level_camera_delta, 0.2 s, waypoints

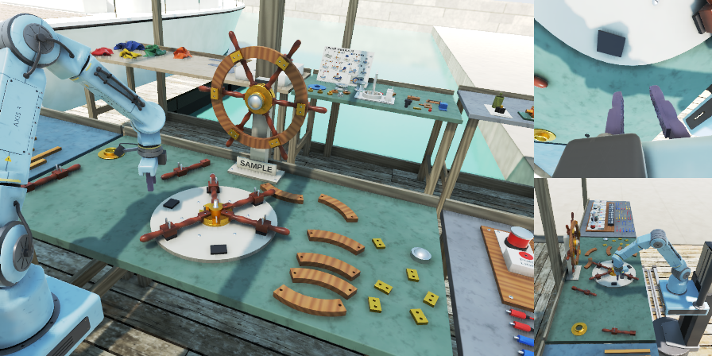R -301 546 938, 0 100 0, 12 0 -99, 34. Base. Camera 651, 4 48 88, 100 -8 0

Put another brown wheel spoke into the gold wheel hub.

R435500511500482500500 B500500500
